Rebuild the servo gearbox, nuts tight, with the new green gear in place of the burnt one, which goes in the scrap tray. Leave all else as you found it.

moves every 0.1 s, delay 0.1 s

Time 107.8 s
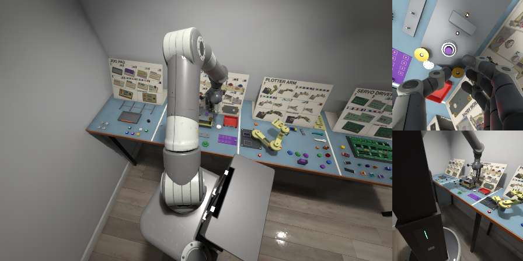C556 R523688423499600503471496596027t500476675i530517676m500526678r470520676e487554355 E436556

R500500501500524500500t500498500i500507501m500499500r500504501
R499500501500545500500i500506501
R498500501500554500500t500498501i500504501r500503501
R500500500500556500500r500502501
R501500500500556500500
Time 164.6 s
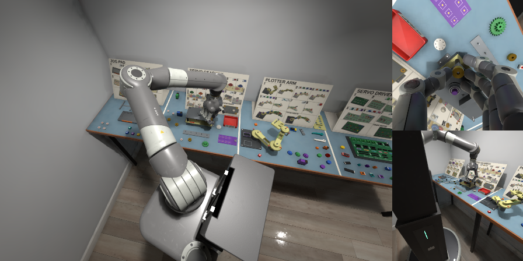C556 R520688404498600498418497443022t500478676i530518678m500524678r470518678e440586360 E436556

Rt500503498i500499499m500495498r500499499
Rt500507497i500497499m500493498r500497499
Rm500493498
R500500500500496500500t500507497
R499500500500476500500t500507498r500498500
R499500500500455500500i500499500
R499499500500446500500m500493498
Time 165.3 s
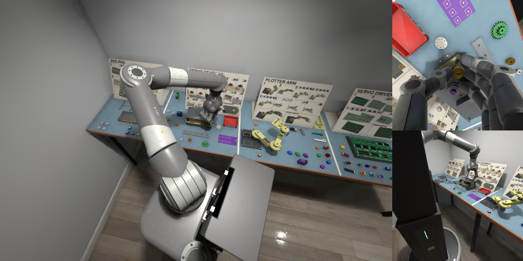C556 R520688405498600498429497430019t500480675i530515677m500523678r470514677e441584360 E436556

R499499500500444500500t500507498i500499500
R499500499500444500500m500492498
R499500499500444500500i500499500r500499500
R499500499500444500500
R499500499500444499500t500508498
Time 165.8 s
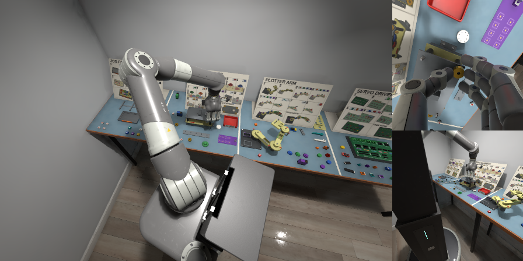C556 R519688405501600497526497404019t500480675i530513677m500523678r470513677e449569357 E436556

R499500498500445499500m500491498
R499500498500445500500i500499500
R500500499500445500500
R501500499500448500500t500505498m500493498
R500500499500468500500t500502499m500498499
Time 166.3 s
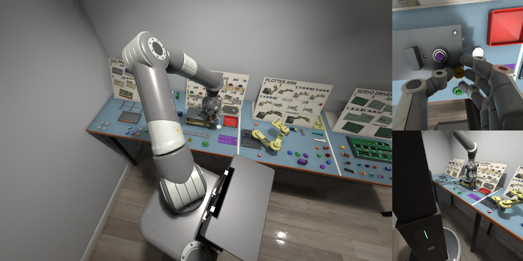C556 R518688404504600499597496477019t500481675i530513677m500523679r470513677e460556352 E436556

R501500500500490500500t500499500i500502500m500501500r500501500
Rt500498500i500503500m500502500r500503500
Rt500497500i500505500m500503500r500504500
Rt500496500i500505500m500504500r500505500
Rt500494500i500509501r500509501
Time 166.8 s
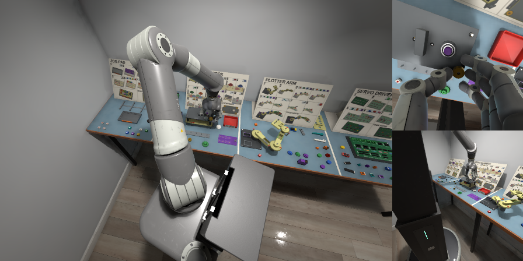C556 R519688404504600500600496506023t500478676i530515677m500525679r470515677e465553351 E436556

Ri500508501m500500499r500508501
Rt500497500m500498499r500507501
Ri500503501m500498500
hold
Ri500501500
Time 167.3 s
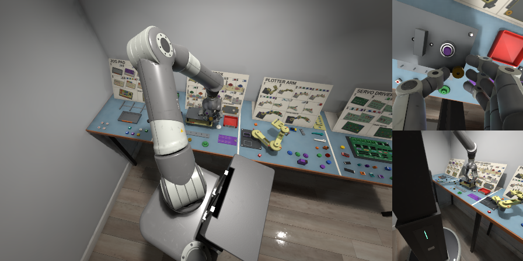C556 R519688404504600500600496506030t500473676i530525678m500526678r470525678e464553351 E436556

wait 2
R501500500500524500500
R502500500500548500500
R500501500500555500500
R500500500500555500500
R500500500500555500500
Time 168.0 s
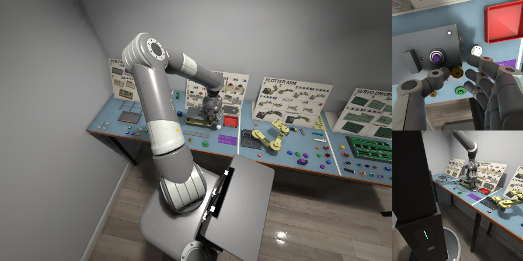C556 R519688404503600498587496450030t500473676i530525678m500526678r470525678e457560353 E436556

R500500500500555500500
R500500500500555500500
R500500500500556500500
R500501500500556500500
R500501500500555500500
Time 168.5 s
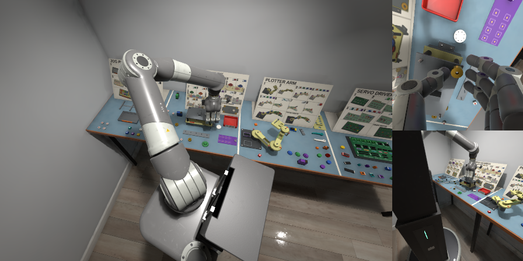C556 R519688404500600496497496400029t500473676i530525678m500526678r470525678e446573358 E436556

R501500501500555500500
R502500501500551500500t500504500i500497500m500495499r500496500
R501500501500531500500i500496500
R501500500500510500500t500505500i500496500m500495500r500495500
Rt500504500i500496500m500501500r500495500
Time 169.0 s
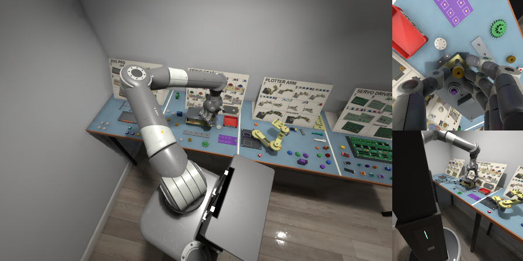C556 R519688404498600498419497441025t500475676i530523678m500523678r470523678e440587360 E436556

Rt500504500i500496500m500501500r500496500
R500500500t500504500i500496500r500497500
Rt500502499i500500499m500496499r500500499
Rt500505498i500499499m500494499r500499499
R499500500500496500500t500508497i500498499m500492498r500498499
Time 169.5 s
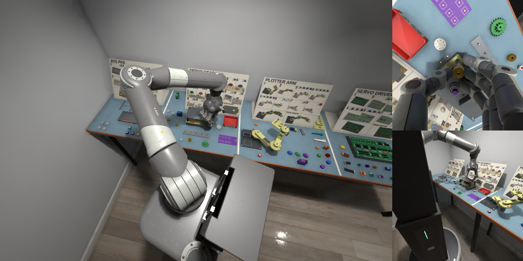C556 R520688405497600498419497442021t500479676i530518677m500523678r470518677e440586360 E436556

R499500500500476500500m500494498
R499500500500455500500t500508497m500493498r500497499
R499500500500446500500t500508497i500498500
R499500500500444500500
R499500499500444500500r500499500
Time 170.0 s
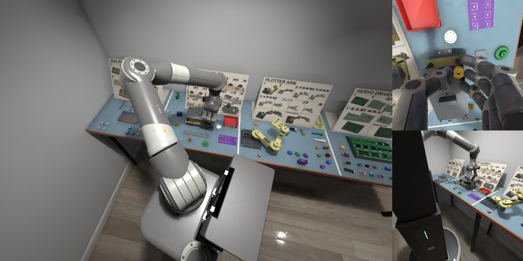C556 R519688405499600497473497404019t500480675i530516677m500523678r470515676e444578359 E436556

R499500499500444500500m500492498
R499500499500444500500
R499500499500445500500
R499500498500445500500
R500500498500445500500
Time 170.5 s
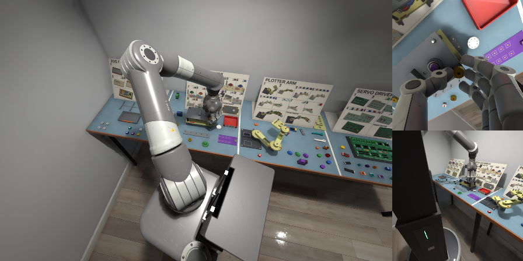C556 R519688405502600498572497431019t500480675i530515677m500523678r470514676e453564355 E436556

R500500499500444500500
R500500499500448500500t500506498m500494499
R500500499500469500500t500502500m500498500
R501500500500490500500t500499500i500501500m500501500r500501500
Rt500498500i500503500m500502500r500503500
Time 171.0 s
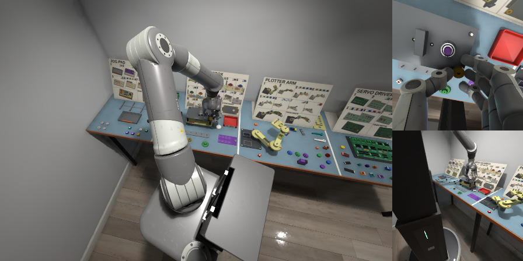C556 R518688404504600500600496506020t500480675i530515677m500523679r470514676e464554351 E436556

Rt500497499i500504500m500503499r500504500
Rt500496500i500505500m500504500r500505500
Rt500496500m500502500
Rm500499500
R500500500500504500500t500498500i500504501r500504501
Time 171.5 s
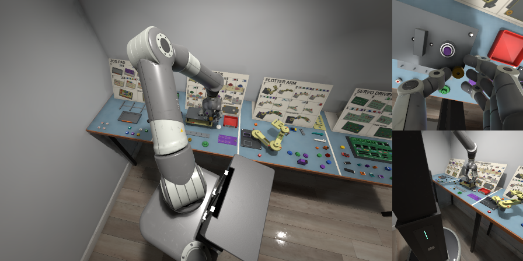C556 R519688404504600500600496506028t500475675i530520677m500527678r470519676e464554351 E436556

R501500499500524500500t500498500i500504501r500505501
R501500499500545500500i500504501
R500500501500554500500r500503501
R500500501500555500500
R500500500500555500500
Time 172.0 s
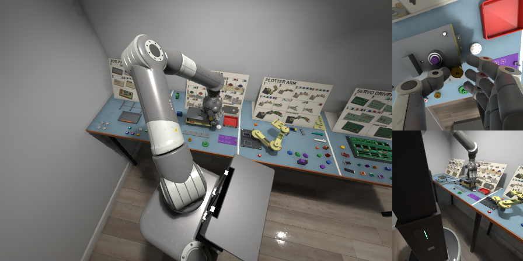C556 R519688404503600498581496441029t500473675i530524678m500525678r470524678e457560354 E436556

R500500500500556500500
R500500500500556499500
R500501500500555499500
R500501500500555500500
R501500500500555500500t500503500i500497500m500495500r500496500
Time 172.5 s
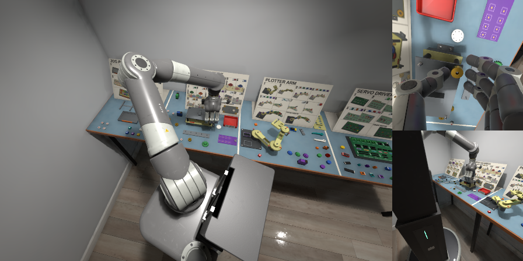C556 R519688404500600496487496401029t500473675i530524678m500525678r470525678e446574358 E436556

R501500501500555500500t500504500i500496500
R501500501500551500500i500496500m500495500r500495500
R501500501500531500500t500504501i500496500m500498500r500495500
R501500500500511500500t500504500i500496500m500499499r500495500
Rt500499500i500500501m500498499r500501500
